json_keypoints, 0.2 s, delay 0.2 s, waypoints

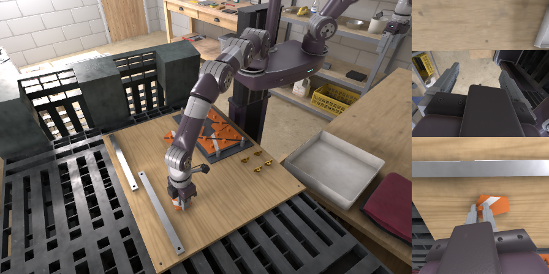R 343 -669 936, 1 0 -100, -98 -18 -1, 15. L 219 507 1207, 0 0 -100, 0 -100 0, 94. Base. Camera 822 -843 1672, -66 37 -65, 50 87 -1
{"right": {"points": [341.5, -668.0, 1056.1, 359.7, -665.4, 936.3, 325.5, -671.6, 936.0]}, "left": {"points": [219.0, 507.0, 1327.0, 218.8, 450.3, 1206.8, 218.8, 564.3, 1207.2]}, "base": [0.0, 0.0, 0.000]}

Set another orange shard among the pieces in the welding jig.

{"right": {"points": [334.4, -663.6, 1076.1, 343.8, -661.8, 956.1, 324.1, -665.3, 956.2]}, "left": {"points": [219.0, 507.3, 1326.8, 218.9, 450.5, 1206.7, 218.9, 564.5, 1206.9]}, "base": [0.0, -0.2, 0.000]}
